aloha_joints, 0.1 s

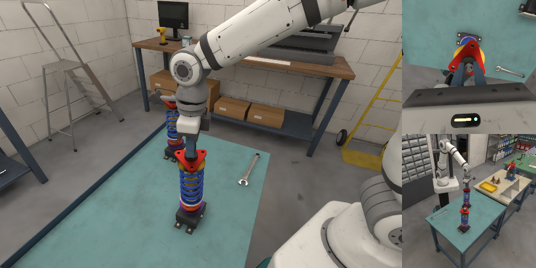R joints -32 12 111 0 56 164, 443 238 313, 0 0 -100, 74 -67 0, 18. Torso joints 476. Camera 112 446 652, 66 -47 -59, -56 -82 3
[-0.557, 0.214, 1.943, -0.004, 0.984, 2.867, 0.16, 0.476]

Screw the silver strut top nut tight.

[-0.557, 0.214, 1.943, -0.004, 0.984, 2.867, 0.26, 0.476]
